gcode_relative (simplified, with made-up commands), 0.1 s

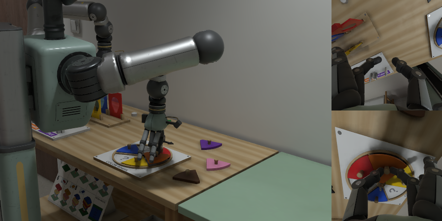R 366 -94 54, -4 -1 -100, -81 -58 4, 11, tips 0 -15 145, 23 86 141, 0 14 147, -23 86 141. L 361 339 215, -1 -1 -100, -28 -96 1, 23, tips 0 21 145, 23 -98 134, 0 -19 146, -23 -101 131. Base. Camera -364 -1404 664, 48 82 -29, 86 -51 0

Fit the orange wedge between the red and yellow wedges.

T1 G91 G1 X-0.7 Y-0.4 Z-1.5 A0.0 B0.0 C0.0 S0.0
T2 G91 G1 X0.0 Y0.0 Z0.0 A0.0 B0.0 C0.0 S23.3
